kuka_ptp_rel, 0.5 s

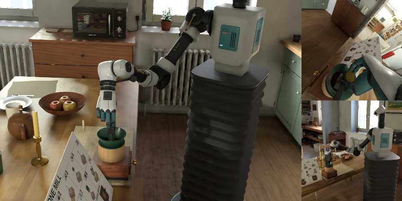R joints 31 17 87 37 -87 -31, 565 -283 236, 0 0 -100, 82 58 0, 25, tips 14 26 124, 23 67 125, 6 65 124, -10 40 63, -21 40 57. Torso joints 458. Base. Camera 1534 464 902, -79 -46 -41, -52 85 4

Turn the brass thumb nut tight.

PTP_REL {A1 -3.19, A2 -15.12, A3 1.46, A4 -47.66, A5 3.89, A6 49.47}
GRIP(9.8)
SET_thumb({thumb_x 0.4, thumb_y 6.0, thumb_z -1.3})
SET_index({index_x -0.2, index_y -2.8, index_z -0.9})
SET_middle({middle_x 0.0, middle_y -3.4, middle_z -0.5})
SET_ring({ring_x 0.2, ring_y 0.4, ring_z -4.1})
SET_little({little_x -0.7, little_y 0.4, little_z -2.5})
